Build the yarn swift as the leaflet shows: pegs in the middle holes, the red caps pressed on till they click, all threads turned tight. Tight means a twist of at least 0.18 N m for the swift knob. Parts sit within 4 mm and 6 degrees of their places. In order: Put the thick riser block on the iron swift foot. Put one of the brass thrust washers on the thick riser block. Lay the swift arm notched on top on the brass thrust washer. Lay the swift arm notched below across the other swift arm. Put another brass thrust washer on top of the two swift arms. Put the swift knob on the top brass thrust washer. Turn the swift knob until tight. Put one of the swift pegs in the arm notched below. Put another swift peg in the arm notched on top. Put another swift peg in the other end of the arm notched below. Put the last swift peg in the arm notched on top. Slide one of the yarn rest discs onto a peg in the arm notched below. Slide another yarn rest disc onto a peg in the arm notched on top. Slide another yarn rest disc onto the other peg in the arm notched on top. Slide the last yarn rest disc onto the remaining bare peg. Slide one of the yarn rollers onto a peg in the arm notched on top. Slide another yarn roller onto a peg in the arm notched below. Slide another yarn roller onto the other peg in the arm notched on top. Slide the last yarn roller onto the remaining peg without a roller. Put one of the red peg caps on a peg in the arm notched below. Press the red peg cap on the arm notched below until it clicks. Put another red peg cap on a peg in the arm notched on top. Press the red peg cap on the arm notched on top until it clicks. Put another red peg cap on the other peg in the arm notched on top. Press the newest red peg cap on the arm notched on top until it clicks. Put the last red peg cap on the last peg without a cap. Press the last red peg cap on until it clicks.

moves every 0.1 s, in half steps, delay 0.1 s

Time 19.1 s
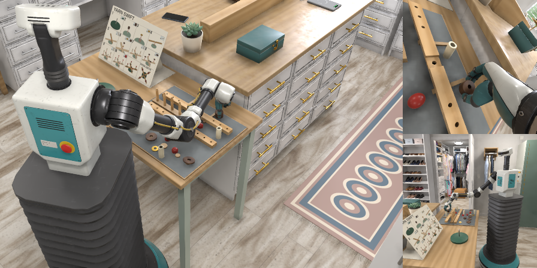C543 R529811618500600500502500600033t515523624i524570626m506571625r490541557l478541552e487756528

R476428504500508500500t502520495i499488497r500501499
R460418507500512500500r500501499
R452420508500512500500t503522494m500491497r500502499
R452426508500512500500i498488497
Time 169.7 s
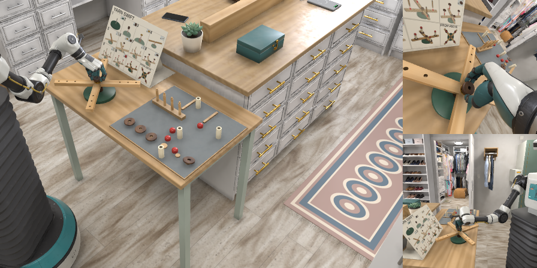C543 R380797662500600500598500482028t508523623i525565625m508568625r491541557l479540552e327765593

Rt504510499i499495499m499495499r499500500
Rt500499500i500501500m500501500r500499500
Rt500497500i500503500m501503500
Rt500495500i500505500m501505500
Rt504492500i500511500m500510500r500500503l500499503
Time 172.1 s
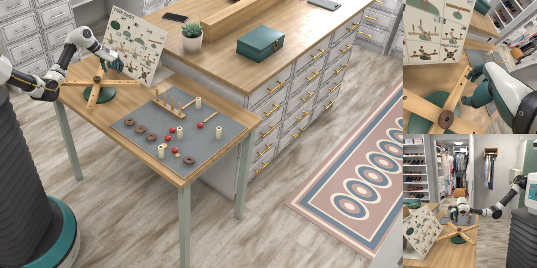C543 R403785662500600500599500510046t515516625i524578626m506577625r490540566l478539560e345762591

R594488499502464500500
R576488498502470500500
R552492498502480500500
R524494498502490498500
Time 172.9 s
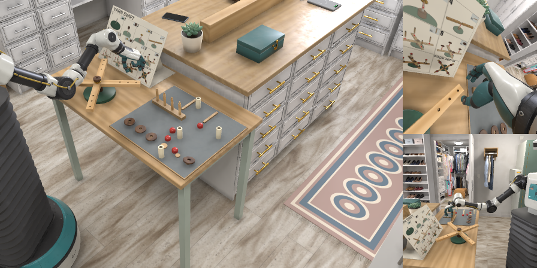C543 R426783662500600500592500539046t515516625i524578626m506577625r490540566l478539560e362755586

B501498495
B504492482
B508483464
B511475449
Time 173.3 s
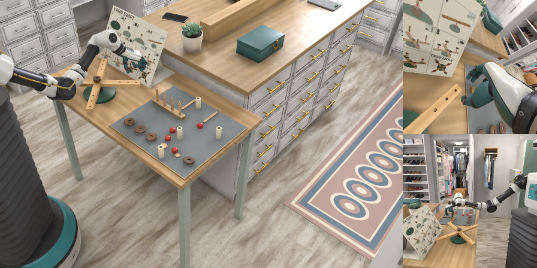C543 R429782659500600500593500537046t515516625i524578626m506577625r490540566l478539560e364755584

B513471441
B513471440
B512474446
B509481459
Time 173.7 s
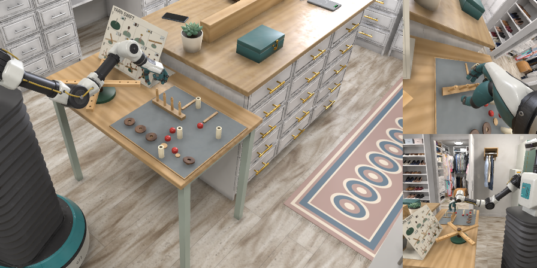C543 R458784635500600500598500521046t515516625i524578626m506577625r490540566l478539560e381755571

B505490478
hold
hold
hold
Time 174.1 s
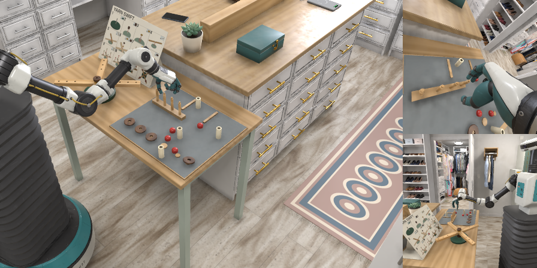C543 R469783621500600500599500514046t515516625i524578626m506577625r490540566l478539560e387756564

hold
hold
hold
hold
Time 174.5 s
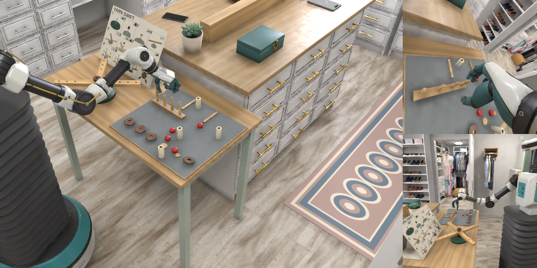C543 R469783621500600500599500514046t515516625i524578626m506577625r490540566l478539560e388755564

hold
hold
hold
R519500493500492500500
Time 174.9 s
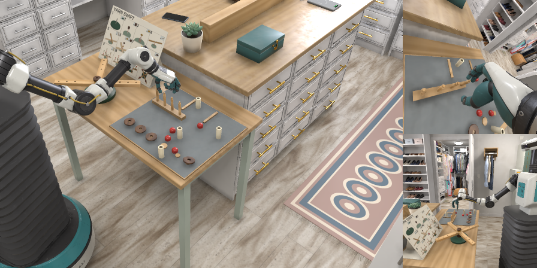C543 R469783621500600500599500514046t515516625i524578626m506577625r490540566l478539560e388755564

R545504485500482500500
R565508479500474500500
R567514479500472500500
R545520487500482498500
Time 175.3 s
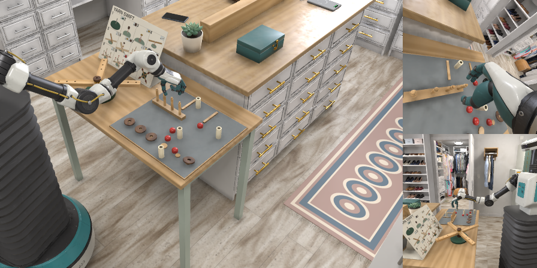C543 R477785619500600500597501525046t515516625i524578626m506577625r490540566l478539560e392752563

R518524495502492498500
R498518500
hold
hold
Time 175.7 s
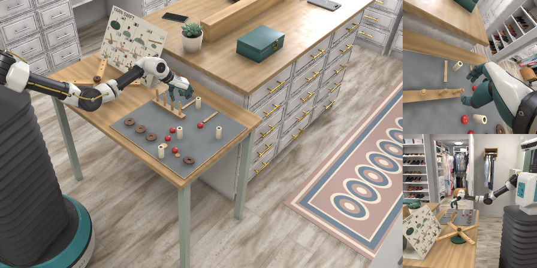C543 R483790618500600500594500533046t515516625i524578626m506577625r490540566l478539560e395749563

hold
R498496498
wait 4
R498494498
hold
hold
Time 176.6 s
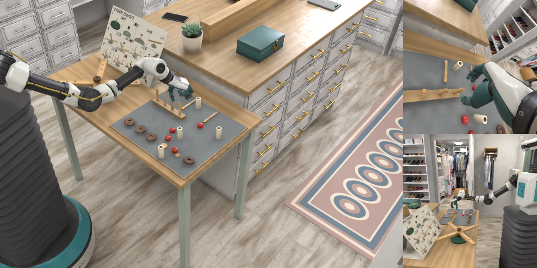C543 R483790617500600500594500533046t515516625i524578626m506577625r490540566l478539560e395749562

R496496498
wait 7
R496516498498500500500t500505500i500495500m500495500
R494540500
R494558500t500505500i500494500m500495500
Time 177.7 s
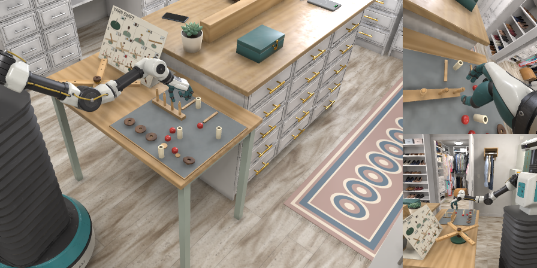C543 R483792617500600500594500533041t515519625i524575626m506575626r490540566l478539560e394749563

R498558498t500505500i500494500m500495500
R498548498t500505500i500494500m500495500
R496532498t500505500i500494500m500495500
R496516498t500505500i500494500m500494500
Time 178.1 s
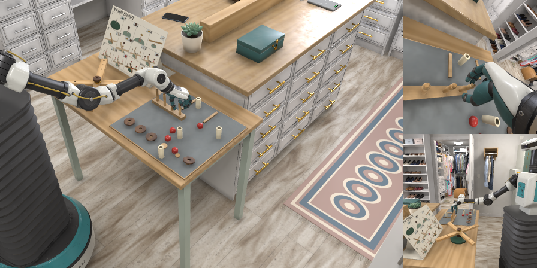C543 R483804617499600499594501533029t515525625i524568626m506569626r490540566l478539560e393750565

Rt500506500i500494500m500495500
R498498500t500506500i500494500m500494500
R498498500t500505500i500494500m500494500
Rt500506500i500494500m500494500
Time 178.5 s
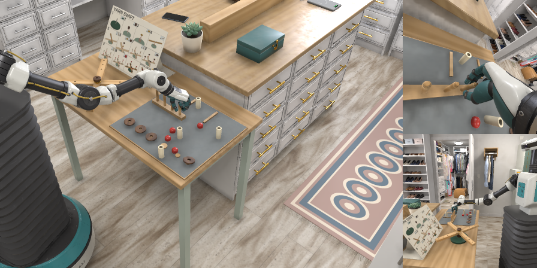C543 R483806617500600499594500533015t515531625i524561626m506562626r490540566l478539560e392750566

Rt500506500i500494500m500494500
Rt500506500i500493500m500494500
Rt500501499i500498499m500494499
Rt501506498i499497498m500498498r500500499l501500499
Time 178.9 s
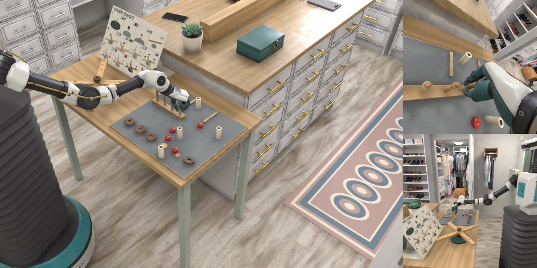C543 R483806617500600499594500533006t515535626i524555627m506556626r490540566l478539560e392750566

R496488498t501510497i499497498m500498498r500500497l501500497
R496474498t501511497
R496460498r500500497
R496452498t500508497r500500497l500500497
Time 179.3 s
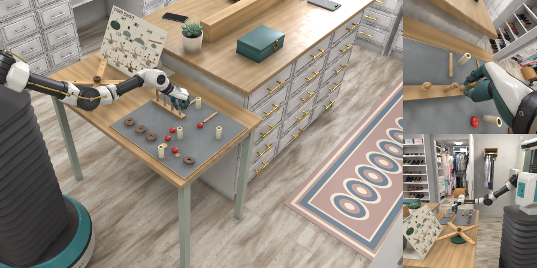C543 R483803617500600499594500533005t515536625i524555626m506556626r490540564l479539557e392750565

R488442499500496500500
R472430502500490500500t500507498i498495498m500496498r500500497
R446434504500480500500r500501498l500501498
R416454504500470500500
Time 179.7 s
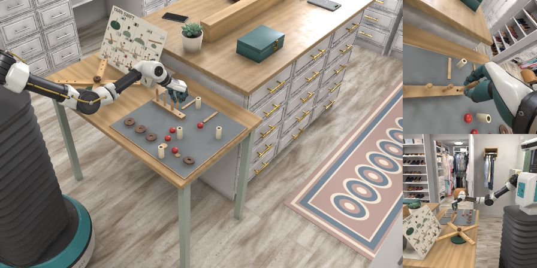C543 R480792618500600500593500537005t515536624i524555626m507556626r490540560l479539555e393751561

R398476506500464502500
R392486508500462502500t501508498r500501499l500501499
R394486508500460502500
R392488508500460502500
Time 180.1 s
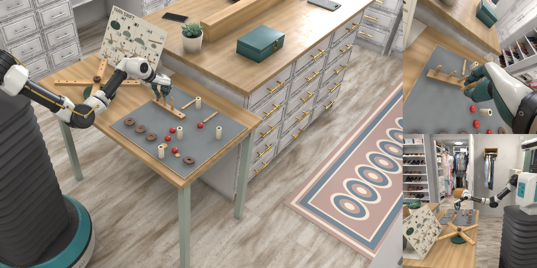C543 R460787619501600500581500559005t515536625i524555626m507556625r490541559l478541553e389759548

R394488508500460502500
R392488508500460502500
R392488508500460502500
R392488508500460502500
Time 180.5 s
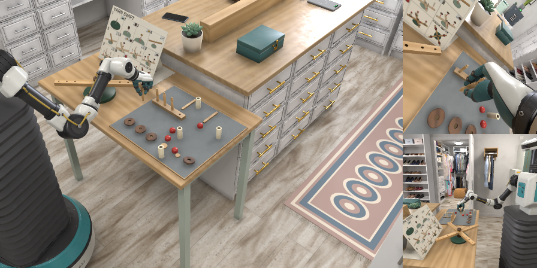C543 R438785620501600500561500579005t515536625i524555626m507556625r490542559l478541553e384764538

R392488510500460502500
R392488510500460502500
R394488510498462502500
R392488510498460502500
